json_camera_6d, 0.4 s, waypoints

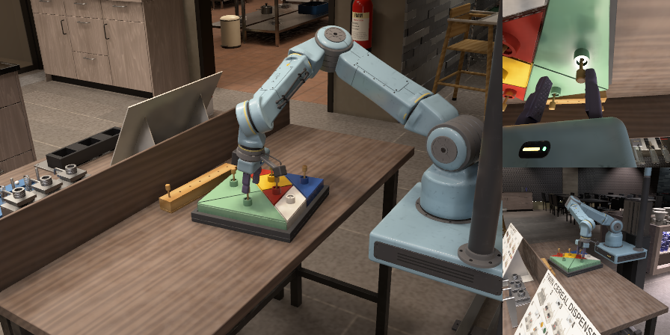R -12 50 1421, -10 88 46, -43 38 -82, 51. Base. Camera 1530, -4 -91 -41
{"arm": {"position": [-0.012, 0.050, 1.421], "rotation": [0.897, 0.285, -0.339, -0.431, 0.381, -0.818], "gripper": 0.051}, "base": [0.000, 0.000, 0.000]}

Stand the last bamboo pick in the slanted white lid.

{"arm": {"position": [-0.028, 0.023, 1.413], "rotation": [0.897, 0.284, -0.339, -0.430, 0.381, -0.819], "gripper": 0.050}, "base": [0.000, 0.000, 0.000]}
